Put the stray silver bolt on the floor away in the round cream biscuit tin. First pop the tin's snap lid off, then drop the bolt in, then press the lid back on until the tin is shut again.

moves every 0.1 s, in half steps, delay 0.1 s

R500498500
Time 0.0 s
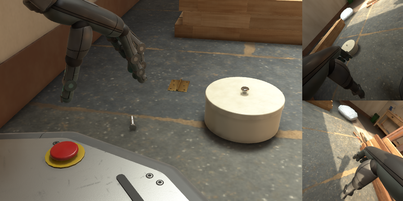C531 R665552256500600500585500552114t518487647i525624648m505625649r485625645l467623622e572510197 L477567377500600500415500448114t518513647i525376648m505376649r485375645l467377622e384526320

Lm500502500
Li498500500m500523498r500512501l500503502
R498496500 Li495500500m500552482r500549492l502526508
Li494500499m502565454r502570465l507563495
Li495500499m503548449r503561437l509573462
Lm502521463r503529444l506548446
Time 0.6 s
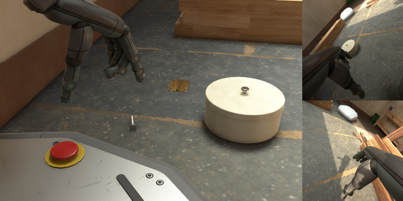C531 R665552255500600500585500552114t518487647i525624648m505625649r485625645l467623622e572510197 L477567377500600500415500448085t518513647i519377648m506443608r487446611l472440618e385526320

Lm501505485l502515456
Lm500502492l499499480
Li500502501m500500494r500500497l500499493
L511502508t500497501i500510502l501499496
L528508522500498500500t500493501i500513502
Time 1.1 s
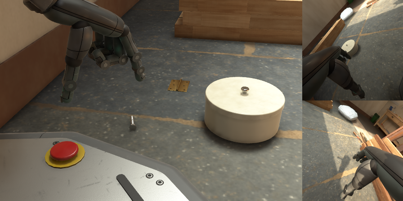C531 R665552255500600500585500552114t518487647i525624648m505625649r485625645l467623622e572510197 L477567377500600500415500448082t518513647i518377648m507449589r488452579l474454573e385526320

L553516543500494500500t500490501i500514501
L578522560500490500500t500489500i500512500
L594526573500490500500t500489500i500511499
L605528579500488498500t500489500i500510493
L608530584502488498500t500490500i500510488
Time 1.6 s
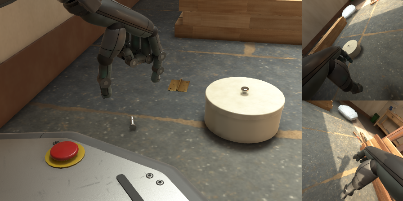C531 R665552255500600500585500552114t518487647i525624648m505625649r485625645l467623622e572510197 L491572388500600499417499444057t518498648i518399649m507448588r488452578l475453571e395532330

L608530584502488498500t500490495i501510483
L608530584502488500500t500489488i501509487
L608530582502488500500t500490484i501504492
L610530582502488498500t501492484i501504497
L610530582502488498500
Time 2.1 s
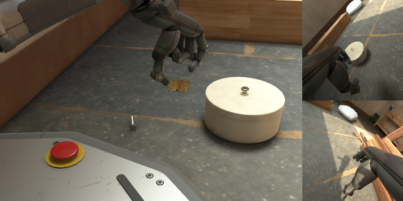C531 R665552256500600500585500552114t518487647i525624648m505625649r485625645l467623622e572510196 L516579407499600499423499436031t519479632i520413629m507448588r488452578l475453571e422538352

L610530582502488498500t501496496
L608530584502488498500t500496499i500501500
L606534582502488498500
L604540581502488498500t500500501i500502500
L599552576502490498500t501495498i501507498m500500497r500500498l500500498
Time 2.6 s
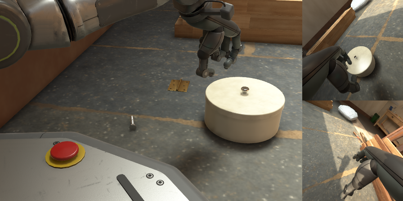C531 R665552256500600500585500552114t518487647i525624648m505625649r485625645l467623622e572510196 L539587425499600499429499430025t519474628i520415629m507448588r488452578l475453571e444535367

L593564569t500498500i500501500m500500499r501500500l501500500
L573568555502496498500t500499500i499498501m500500501r500500501l500500501
L554562539m500500502l500500501
L532546525
L516528511
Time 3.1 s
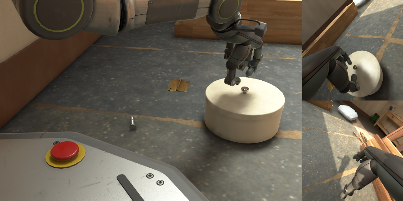C531 R665552256500600500585500552114t518487647i525624648m505625649r485625645l467623622e572510196 L553599436499600500431499428023t520473628i520416630m507448588r488452579l474453571e460529376

L505514505
L502504500500500498500
L500500500
hold
hold
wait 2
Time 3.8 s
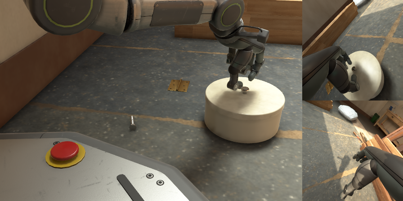C531 R665552255500600500585500552114t518487647i525624648m505625649r485625645l467623622e572510196 L554601437500600500431500428024t520473628i520415630m507448588r488452579l474453571e463528377

L498498500
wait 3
Lt500498500i500502500
L502502502t500499499i500501499
L503506507t501493498i501506498m500500498r500500498l501500498
L502508509t500499500i500502500m501500500r500500499l501500500
L502510509t500499500i500501500m501500500
L502510509t500493498i501507498m500500498r500500499l500500499
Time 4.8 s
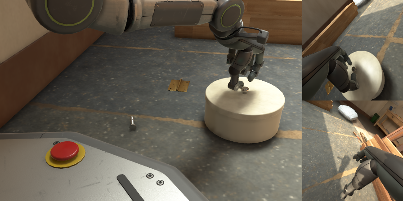C531 R665552256500600500585500552114t518487647i525624648m505625649r485625645l467623622e572510196 L555602437500600500431500428017t520469627i520419629m507448587r488452578l475453570e464527377

L502510509t500501500i500501500m499500501r500500501l500500501
L502508509t500499500i500502500m499500500l500500501
L502508509t500503502i499497502m500500502l500500501
L502510509
L502510509
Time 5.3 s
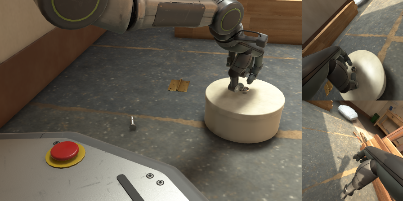C531 R665552256500600500585500552114t518487647i525624648m505625649r485625645l467623622e572510196 L555605439500600500431500428016t520468628i520421629m507448588r488452579l475453571e466526379

L501512506i500499500
L501512504
L499512504
L500512502
L500512502
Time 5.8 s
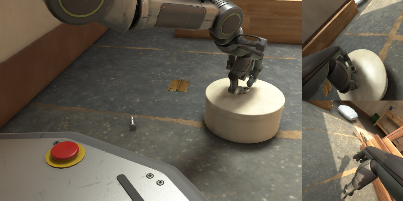C531 R665552255500600500585500552114t518487647i525624648m505625649r485625645l467623622e572510196 L555608440500600500431500428017t520468628i520420630m508448588r488452579l474453571e468525380

L502512502
L502512502
L500514502
L500512502
L498498500
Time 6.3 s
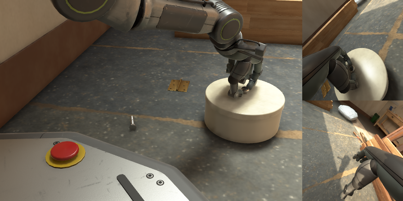C531 R665552255500600500585500552114t518487647i525624648m505625649r485625645l467623622e572510196 L556610441500600500431500428017t520469628i520420629m508448588r488452579l474453571e470524381

hold
hold
Lt500501500
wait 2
Lt501498500i500501501
Lt500495500i500504501
Li500505500
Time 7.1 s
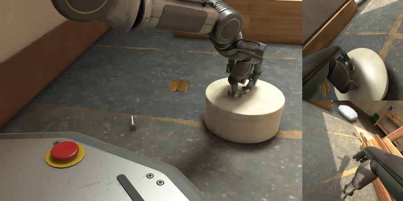C531 R665552255500600500585500552114t518487647i525624648m505625649r485625645l467623622e572510196 L556610441500600500431500428017t520469628i520420629m508448588r488452579l474453571e470524381

L498500498t500496500i500505500
Li501505500
Lt500503500i501505500
Li501505500
Li500505500
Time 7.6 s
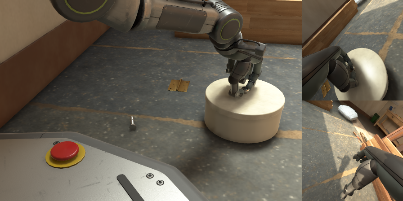C531 R665552255500600500585500552114t518487647i525624648m505625649r485625645l467623622e572510196 L556610441500600500431500428009t520465628i521426630m508448588r488452579l474453571e470524381

Lt500499499i500501499
L498500500t501495498i501503498m500500498r500500498l501500498
Lt501492497i501506496m500500496r500500496l501500497
Lt501493498i501507497
Lt501494498i501507497m500500496r500500496l501499497
L500490500i501507497m500500496r500500497l501499497
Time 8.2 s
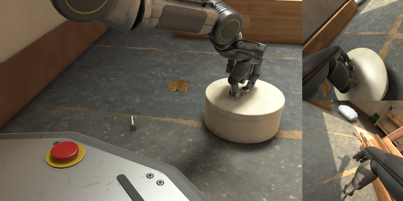C531 R665552256500600500585500552114t518487647i525624648m505625649r485625645l467623622e572510196 L556610441500600500431500428007t521463627i522429629m508448585r488452576l475453568e470524381

L500480500t500494498m500500496r500500497
L500460500i501508497m500500496r500499497l500500497
L500448500t500493498m500500496r500499497
L500452500r500499497l500500497
Lm500500497r500499497l500499497
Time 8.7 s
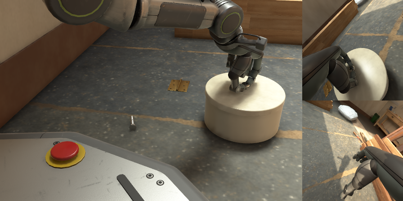C531 R665552256500600500585500552114t518487647i525624648m505625649r485625645l467623622e572510196 L556604441500600500431500428006t520463627i522430629m508448578r489452571l475452564e466526380

hold
Lm500499498r499499498
Lm500499498r499499498l500499499
hold
L493494495500502500500
L481488482500508500500m500499500r500498499
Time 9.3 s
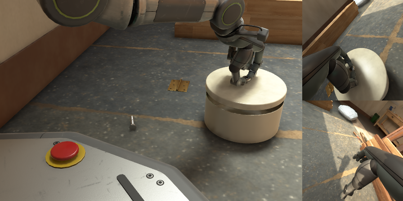C531 R665552255500600500585500552114t518487647i525624648m505625649r485625645l467623622e572510196 L556602441500600500431500428007t520463628i521430630m508447575r488450567l474451561e466526380

L459486461500514500500
L436490439500522500500
L416496420498528500500
L403500410498530500500
L400498405498532500500
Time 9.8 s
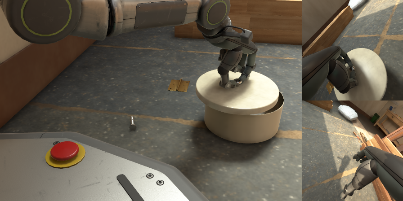C531 R665552256500600500585500552114t518487647i525624648m505625649r485625645l467623622e572510196 L546600432500600501424500436007t520463628i521430630m508446575r488449566l474451561e453531374

L399500403498532500500
L399500403498532500500
L397500403498532502500
L402514408498530502500
L416542419498526500500
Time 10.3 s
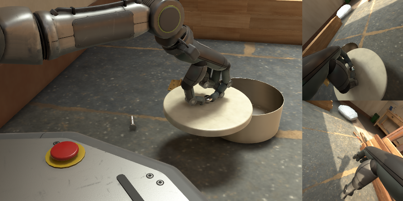C531 R665552255500600500585500552114t518487647i525624648m505625649r485625645l467623622e572510196 L523600410500600501410500456007t520463628i522430630m508446575r488449566l474451561e425537356

L436574439498520500500
L462602464
L481608484
L493596493
L496574497
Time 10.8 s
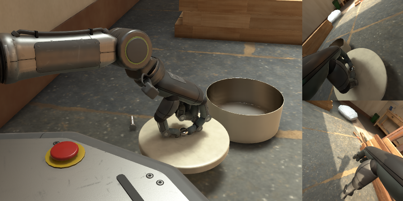C531 R665552255500600500585500552114t518487647i525624648m505625649r485625645l467623622e572510196 L513618400500600500406500467007t520463628i522430630m508446575r488449566l474451561e422538350

L500552500
L500534500
hold
hold
hold
